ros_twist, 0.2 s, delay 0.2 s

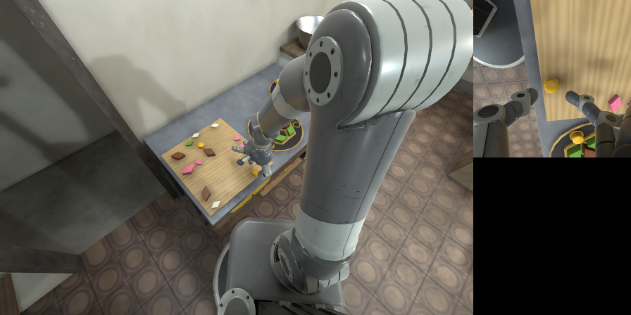R 416 107 75, 4 2 -100, 79 62 4, 45, tips 0 -35 176, 30 125 157, 0 33 178, -30 121 160. Camera 9 162 783, 53 4 -84, 7 -100 0

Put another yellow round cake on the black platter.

twist: {linear: {x: -0.001, y: 0.006, z: -0.070}, angular: {x: 0.00, y: 0.00, z: 0.00}}
gripper: {position: 0.045}
thumb: {thumb_x: 0.000, thumb_y: 0.000, thumb_z: 0.000}
index: {index_x: 0.000, index_y: 0.000, index_z: 0.000}
middle: {middle_x: 0.000, middle_y: 0.000, middle_z: 0.000}
ring: {ring_x: 0.000, ring_y: -0.008, ring_z: 0.007}
